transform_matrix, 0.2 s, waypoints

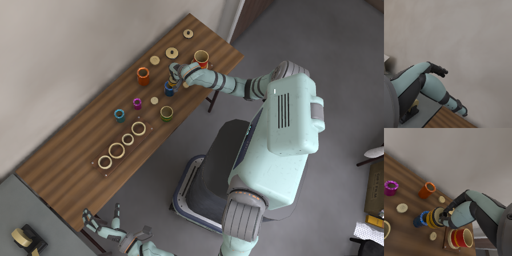R 421 -243 198, 0 0 -100, 83 -56 0, 4, tips 13 27 104, 13 50 105, 5 38 53. L 401 369 381, 67 -68 -28, -73 -57 -37, 81, tips 13 10 103, 18 -89 104, 3 -89 105. Base. Camera 202 380 1448, 4 -33 -94, -91 -40 10
right matrix: 0.556 0.831 0.003 0.421 0.831 -0.556 -0.002 -0.243 0.000 0.004 -1.000 0.198; gripper: 0.004; thumb: 0.013 0.027 0.104; index: 0.013 0.050 0.105; middle: 0.005 0.038 0.053
left matrix: -0.095 -0.735 0.672 0.401 -0.459 -0.566 -0.684 0.369 0.883 -0.373 -0.284 0.381; gripper: 0.081; thumb: 0.013 0.010 0.103; index: 0.018 -0.089 0.104; middle: 0.003 -0.089 0.105
base: 0.000 0.000 0.000

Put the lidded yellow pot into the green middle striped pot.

right matrix: 0.458 0.889 -0.004 0.412 0.889 -0.458 0.003 -0.190 0.001 -0.005 -1.000 0.195; gripper: 0.000; thumb: 0.014 0.036 0.101; index: 0.014 0.042 0.102
left matrix: -0.096 -0.734 0.672 0.401 -0.460 -0.566 -0.684 0.369 0.883 -0.375 -0.284 0.381
